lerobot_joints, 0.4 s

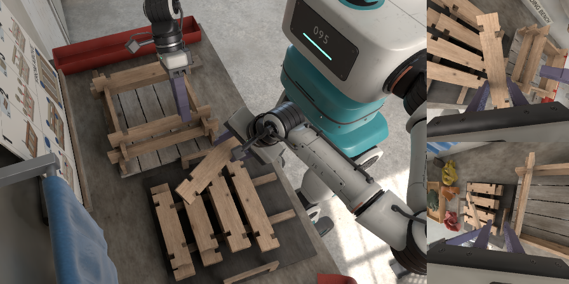R joints 116 47 -114 109 -62 55 62, 454 -92 1012, 9 47 -88, -15 -87 -48, 34. L joints 87 43 -87 125 82 -64 -75, 396 29 963, 17 -45 -88, 33 -81 48, 49. Torso joints 365. Base. Camera 658 411 1709, -27 -47 -84, -87 49 1
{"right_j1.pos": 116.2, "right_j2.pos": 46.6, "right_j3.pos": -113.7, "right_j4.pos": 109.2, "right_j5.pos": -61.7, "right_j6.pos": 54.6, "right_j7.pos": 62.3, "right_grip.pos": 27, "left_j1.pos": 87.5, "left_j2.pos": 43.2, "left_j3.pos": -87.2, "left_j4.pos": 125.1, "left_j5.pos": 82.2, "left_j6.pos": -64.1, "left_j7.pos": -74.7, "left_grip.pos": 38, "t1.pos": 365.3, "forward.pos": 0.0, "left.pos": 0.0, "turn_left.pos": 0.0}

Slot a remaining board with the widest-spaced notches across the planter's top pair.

{"right_j1.pos": 112.3, "right_j2.pos": 54.9, "right_j3.pos": -111.2, "right_j4.pos": 117.1, "right_j5.pos": -60.4, "right_j6.pos": 44.1, "right_j7.pos": 60.2, "right_grip.pos": 27, "left_j1.pos": 82.1, "left_j2.pos": 43.7, "left_j3.pos": -81.7, "left_j4.pos": 114.7, "left_j5.pos": 102.6, "left_j6.pos": -57.2, "left_j7.pos": -115.8, "left_grip.pos": 31, "t1.pos": 364.1, "forward.pos": -0.2, "left.pos": 0.0, "turn_left.pos": 0.0}
